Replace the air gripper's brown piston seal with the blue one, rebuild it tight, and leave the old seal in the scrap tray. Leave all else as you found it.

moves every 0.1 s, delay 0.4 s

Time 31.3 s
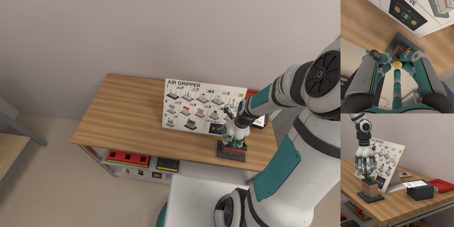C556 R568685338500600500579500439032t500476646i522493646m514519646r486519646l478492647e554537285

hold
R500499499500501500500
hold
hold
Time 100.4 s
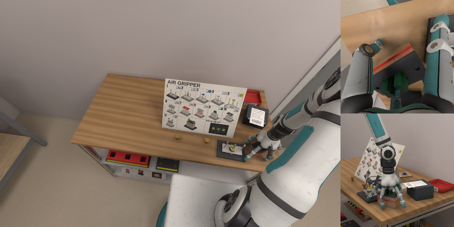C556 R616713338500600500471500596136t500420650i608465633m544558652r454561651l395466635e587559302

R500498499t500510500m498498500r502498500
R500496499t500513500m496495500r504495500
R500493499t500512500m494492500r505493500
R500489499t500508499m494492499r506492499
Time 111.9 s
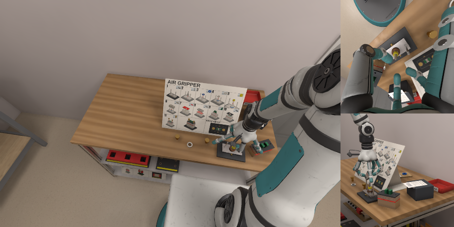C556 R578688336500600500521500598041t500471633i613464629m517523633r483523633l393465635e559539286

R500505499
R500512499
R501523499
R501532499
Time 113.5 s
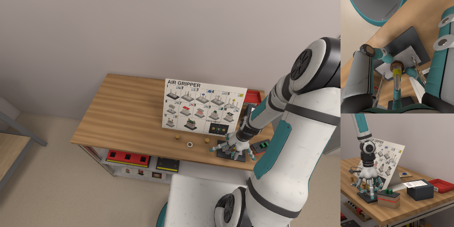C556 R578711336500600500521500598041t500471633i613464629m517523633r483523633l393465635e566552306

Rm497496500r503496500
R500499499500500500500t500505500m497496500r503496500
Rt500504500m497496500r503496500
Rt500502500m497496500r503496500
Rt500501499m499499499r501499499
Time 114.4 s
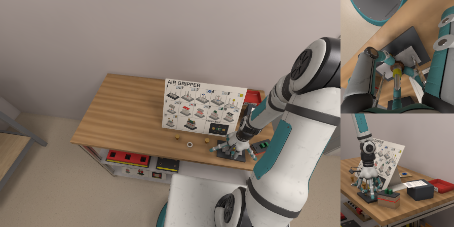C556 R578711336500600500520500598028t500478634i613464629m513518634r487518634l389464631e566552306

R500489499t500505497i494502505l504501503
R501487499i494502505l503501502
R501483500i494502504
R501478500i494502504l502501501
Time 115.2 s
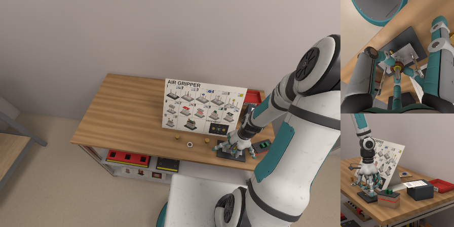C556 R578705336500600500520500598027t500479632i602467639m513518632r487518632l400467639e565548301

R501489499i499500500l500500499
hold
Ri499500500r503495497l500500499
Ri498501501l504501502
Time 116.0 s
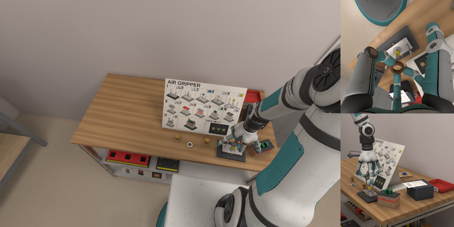C556 R578689336500600500520500598027t500479632i593470643m513518632r487517632l404469641e559539287

R536484523t500502499i507498497r501499499l494498497
R543483529500502500500i508497496l493498496
R546484531501502499500t500502499i508497495m499499499r500499500l493498495
R547487532501502498500i506498496l493498495
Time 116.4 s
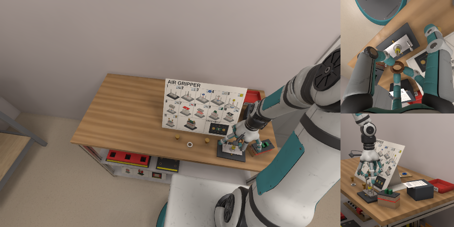C556 R581688338500600500520500598027t500478633i590471645m513517633r487517632l409471644e560539287

R548490533501502498500i506498496l494498496
R548495534502502498500m500498499l495498497
R547499535503503497500t500501499i504499497l496499498
R543503537503505496500l498499498
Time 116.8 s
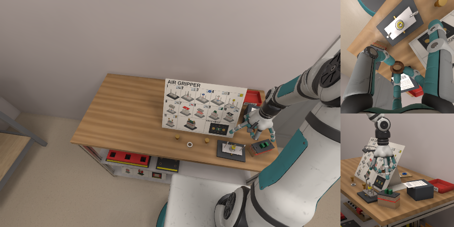C556 R598681349500600500523500597028t500478633i598468641m513518633r487518632l402468641e566542290

R538505541504508495500l499500499
R530507547505511495500m499499499l498499498
R522507552506514494500i501500499l498499499
R512508556507516494500
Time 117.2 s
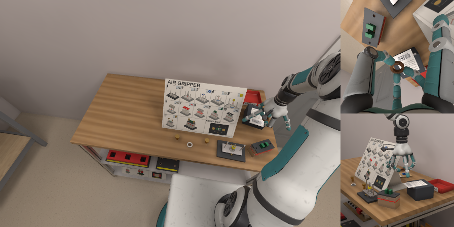C556 R621679367504600503527497596029t500478633i605466636m513518633r486518633l394466636e577552301

R503509557508518494500
R497509556509519494500i501499499l498500498
R494509555510518495500
R492510553510518496500
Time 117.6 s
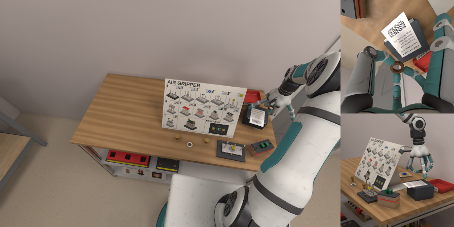C556 R633682388512599507543488590029t500477633i606466635m513518633r486518633l392465634e581565312

R492514551510518496500m500499500l501500501
R494523544509515496500
R496530534507512497500
R498527521505507499500r501499499l500500499
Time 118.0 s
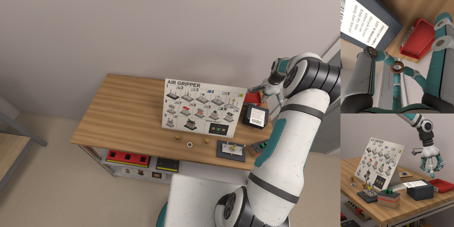C556 R634686409520597514562477575029t500477633i607465634m513518633r486518633l392465633e580575321

R499519510503503500500
R499509503502501500500
Rl500500501
hold
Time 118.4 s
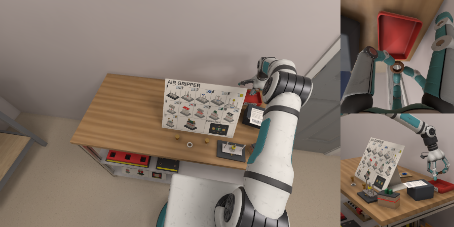C556 R632696427529594518575466556029t500477633i607465634m513518633r486518633l392465634e578593330

hold
hold
Rl499500499
hold
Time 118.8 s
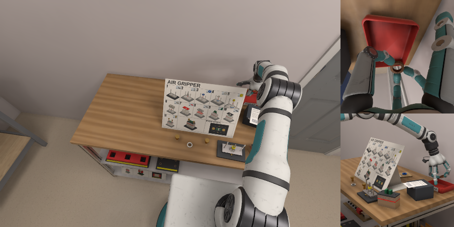C556 R632701430529594520577465553029t500477633i607465634m513518633r487518633l392465633e578599332

hold
Rl501500500
hold
hold
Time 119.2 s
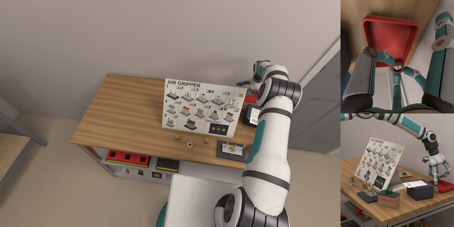C556 R632701431529594520577465553029t500477633i607465634m513518633r487518633l392465634e578599332

R497505500
R496512502i501500499l499500500
R496520503t500501500
R497524501l499500500
R498523500i501500499
R500518499l499500499
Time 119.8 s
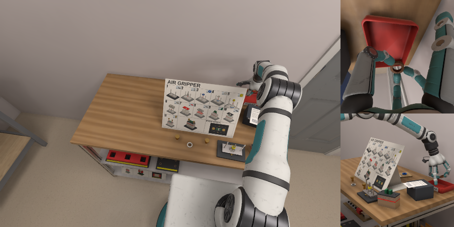C556 R631702431529594520577465553029t500477633i607465634m513518633r487518633l393465634e578600332

R500512499l498499498
R500509498i501500500
hold
hold
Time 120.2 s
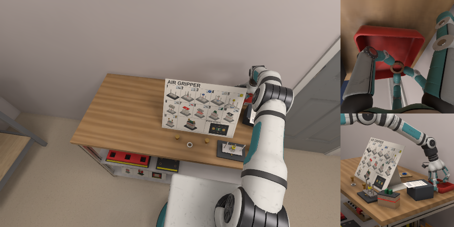C556 R630711432529594520577465553029t500477633i608465633m513518633r487518633l391465633e578608334

hold
Rt500501500m500499500r500499500l499500500
Rt500499500m500501500r500501500l500500501
Rm501501500
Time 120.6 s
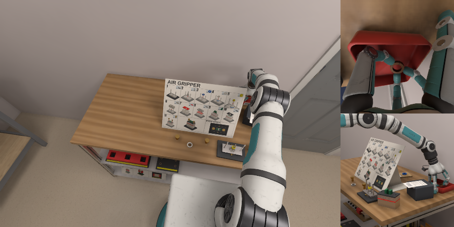C556 R630715432529593520577464553029t500477633i609465632m513518633r487518633l392465633e578611335

Rt500499500r499501500
Rt500499500m502502501r499501500
R500494498t500497500m503503501r498503500
R500487498t500496500i501499498m504505501r497504500l498499498
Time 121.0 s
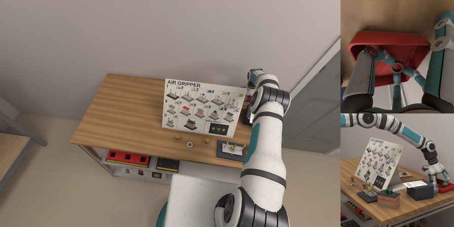C556 R630715432529593521577464553029t500477634i609465633m513518633r486518633l391465633e578610335

R500480499t500497499i503499497m503504500l496499496
R500476498r499502500
R498468499i503499497m500500499
R494463499499498500500
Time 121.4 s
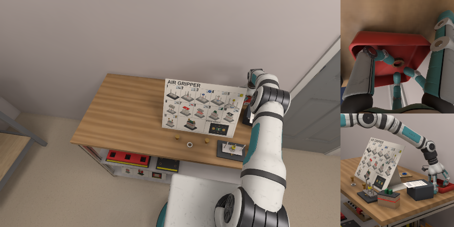C556 R630715432529593520577464553033t500475634i609465633m514520633r486519633l393465634e578610334

R481468501496492501500
R467479502494486502500
R454491504492481503500i501500500
R446497505491477503500
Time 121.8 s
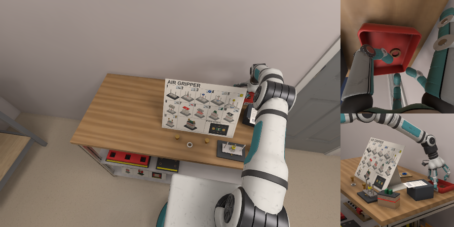C556 R630705432529593520577464553040t500472633i611464630m517523633r484522633l393465634e577602333

R442502504491477503500
R442503504492479504500
R442505503493482505500
R443506503494483505500
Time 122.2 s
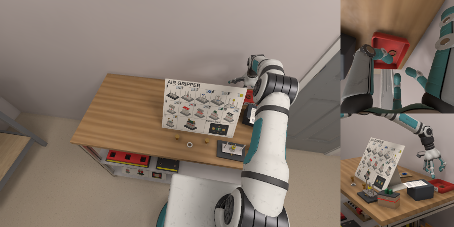C556 R617695433523596518566471569040t500472633i613463629m517523632r484522633l393465634e572595333

R444507502495484505500
R445507501495486505500
R446508501495487505500
R448509501496488504500
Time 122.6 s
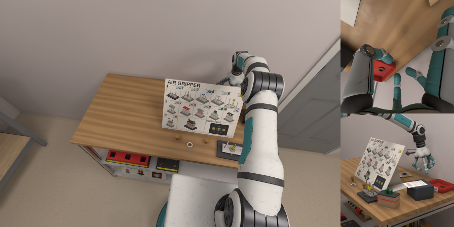C556 R588698435513599511539485591040t500472633i613464629m517523632r484522633l393465634e561596336

R452513500497490504500
R457515498498493503500
R469514497
R481510497500499501500
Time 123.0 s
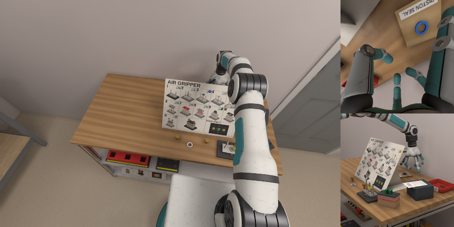C556 R567701436505600506522493597040t500472633i613464629m517523632r484522633l393465634e554599338

R492504497
R498501498
hold
R501499499
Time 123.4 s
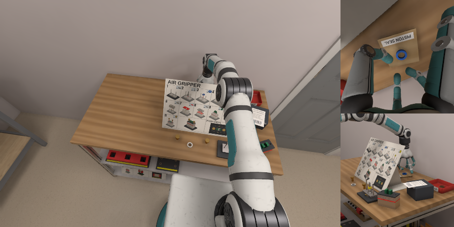C556 R549707436501600503511497599040t500472633i613464629m517523632r484522633l393465634e547605340

R501499499
R500505500
R500512501
R500517501
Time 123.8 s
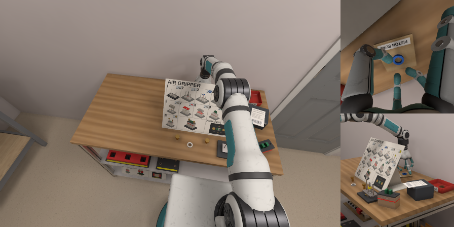C556 R547709436501600503511497599040t500472633i613464629m517523632r484522633l393465634e546605340

R500516501
R500513500
R501509499
R501504499
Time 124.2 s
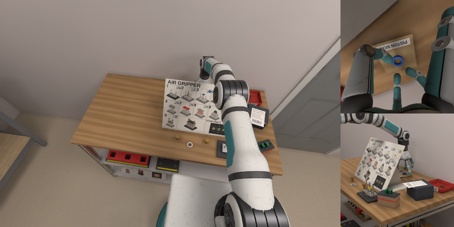C556 R546712437500600503511497599040t500472633i613464629m517523632r484522633l393465634e546611341

hold
hold
Rt500503501m498498500r502497500l494498495
R501501499501499500500t500504501m497496500r503496500
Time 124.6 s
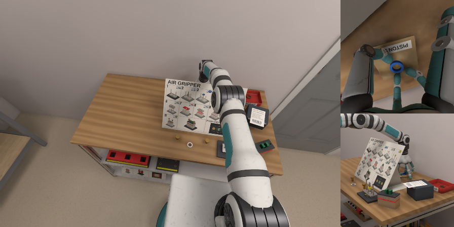C556 R546717437501600503511497599040t500472632i613464629m517523632r484522633l393465634e546615341

Rr503496500
R501500499500500500500t500503501m497496500r503496500
Rt500503501m497496500r503496500
Rt500503501m497496500r503496500
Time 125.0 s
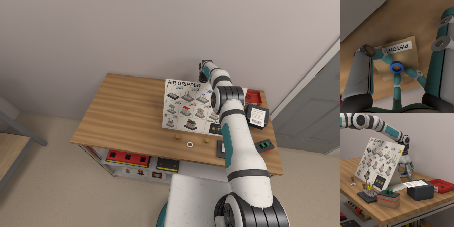C556 R546718437500600503511497599039t500473632i613464629m516522632r484522633l392465634e546615341

Rt500498501m499498500r500500499
R501501498t500500499m499499498r501498498l499499499
Rt500503498i497501503m498498497r502497497l502500501
R501497498t500505498i493502506m497497497r503496497l505502504
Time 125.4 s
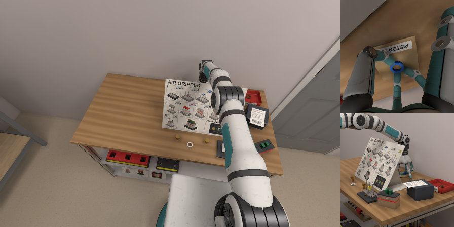C556 R546717437501600503511497599028t500478632i613464629m513518633r487518633l389464631e546616341

R501493498i492502506l506502505
R501488498i493502506r503496498l506502505
R500485498i494502505m498496498l506502505
R500484499i494502504l506502505
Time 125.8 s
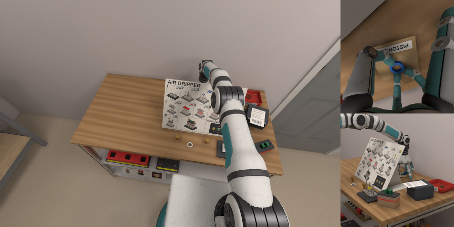C556 R546718437501600503511497599026t500478631i612464630m512517632r488517632l390464632e546615341

R501487498l506502504
R501492498
Rt500504497i494502503m497497498
Ri493502504l504501502
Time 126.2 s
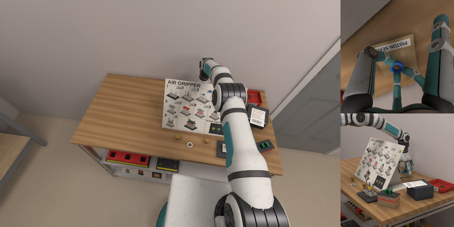C556 R546713437501600503511497599026t500479632i603466637m512517632r488516632l397466637e546611341

Rl505502503
Ri494502503l505502503
Rr503496497l505501502
hold
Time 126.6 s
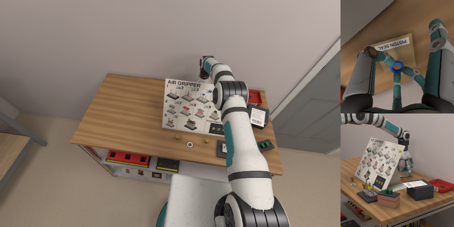C556 R546710437501600503511497599026t500479632i597469641m512516632r488516632l402468641e546609340

R502498498
Rl502501501
hold
hold
R503492499500501500500
